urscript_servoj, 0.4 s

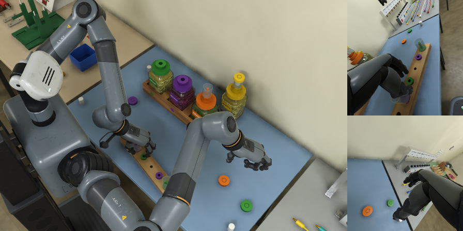R joints 131 113 -121 129 72 -85 82, 499 -420 251, -1 0 -100, 71 -70 -1, 85, tips 17 -4 124, 28 97 125, 6 98 124, -13 40 66. L joints 119 34 -95 130 -117 54 -84, 296 -107 72, 0 -1 -100, -76 65 -1, 36, tips 17 -21 123, 26 -73 125, 6 -72 125, -13 -40 67. Torso joints 549. Base. Camera -1 -706 1207, 35 47 -81, 81 -58 1
servoj([2.2890, 1.9673, -2.1070, 2.2454, 1.2482, -1.4848, 1.4245]) # right
rq_move(29) # right
set_thumb([0.017, -0.004, 0.124]) # right
set_index([0.028, 0.097, 0.125]) # right
set_middle([0.006, 0.098, 0.124]) # right
set_ring([-0.013, 0.040, 0.066]) # right
servoj([2.0816, 0.5953, -1.6648, 2.2626, -2.0362, 0.9468, -1.4653]) # left
rq_move(161) # left
set_thumb([0.017, -0.021, 0.123]) # left
set_index([0.026, -0.073, 0.125]) # left
set_middle([0.006, -0.072, 0.125]) # left
set_ring([-0.013, -0.040, 0.067]) # left
set_torso([0.549])
set_base([0.000, 0.000, 0.0000])

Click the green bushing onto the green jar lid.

servoj([2.0477, 0.5530, -1.6932, 2.2308, -2.0933, 0.9439, -1.4432]) # left
rq_move(167) # left
set_thumb([0.017, -0.023, 0.123]) # left
set_index([0.026, -0.071, 0.125]) # left
set_middle([0.006, -0.071, 0.125]) # left
set_ring([-0.013, -0.040, 0.066]) # left
set_base([0.000, 0.000, -0.0004])
